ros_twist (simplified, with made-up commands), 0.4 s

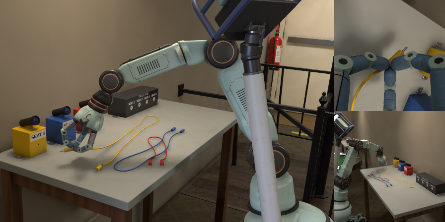R 530 311 872, 35 34 -87, 94 -18 31, 6, tips 0 -9 133, 10 6 131, -10 7 133. Base. Camera -238 1186 1336, 43 -86 -27, -88 -46 5

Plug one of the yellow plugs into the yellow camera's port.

twist: {linear: {x: 0.054, y: 0.013, z: 0.002}, angular: {x: -0.04, y: -0.09, z: -0.94}}
gripper: {position: 0.000}
thumb: {thumb_x: 0.000, thumb_y: 0.002, thumb_z: -0.002}
index: {index_x: 0.000, index_y: 0.000, index_z: 0.000}
middle: {middle_x: 0.000, middle_y: -0.001, middle_z: 0.001}
cmd_vel: {linear: {x: 0.000, y: 0.000}, angular: {z: 0.000}}
